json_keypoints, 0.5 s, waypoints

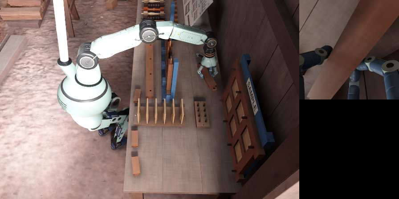R 513 -453 66, -2 -20 -98, 89 -44 8, 32, tips 0 -38 146, 6 16 140, -7 16 140. Base. Camera -452 -1055 1289, 37 45 -81, 77 -63 0
{"arm": {"points": [514.9, -428.7, 183.4, 489.8, -441.5, 63.9, 535.9, -464.4, 67.8], "thumb": [0.0, -37.7, 146.2], "index": [6.0, 15.7, 139.6], "middle": [-6.6, 15.6, 139.9]}, "base": [0.0, 0.0, 0.000]}

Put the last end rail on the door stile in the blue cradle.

{"arm": {"points": [525.2, -333.2, 209.7, 475.3, -386.2, 112.6, 510.7, -389.4, 103.1], "thumb": [0.0, -2.0, 131.2], "index": [-6.0, -6.3, 125.6], "middle": [6.4, -6.4, 125.9]}, "base": [-0.2, -0.1, 0.000]}
